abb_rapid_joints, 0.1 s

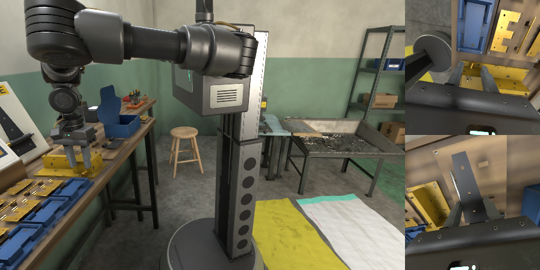R joints 107 17 -121 100 -61 11 16, 526 -155 84, 1 0 -100, -42 -91 -1, 49. L joints 98 9 -111 97 -69 5 58, 503 74 60, 0 0 -100, 87 -49 0, 40. Torso joints 746. Base. Camera 371 782 396, -35 -86 -37, -93 37 0
T_ROB_R: MoveAbsJ [106.6,17.2,-121.5,100.4,-61.2,10.7,16.5], vmax, fine, tool0;
T_ROB_R: g_MoveTo 48.6;
T_ROB_L: MoveAbsJ [98.0,9.0,-111.1,96.9,-69.2,5.5,58.1], vmax, fine, tool0;
T_ROB_L: g_MoveTo 40.0;
Set_torso [746.5];
Set_base [0.0,0.0,0.0];

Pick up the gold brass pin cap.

T_ROB_R: MoveAbsJ [106.7,17.2,-121.4,100.4,-61.2,10.8,16.4], vmax, fine, tool0;
T_ROB_R: g_MoveTo 38.9;
T_ROB_L: MoveAbsJ [96.7,8.5,-111.4,96.1,-68.9,4.4,59.3], vmax, fine, tool0;
T_ROB_L: g_MoveTo 22.0;
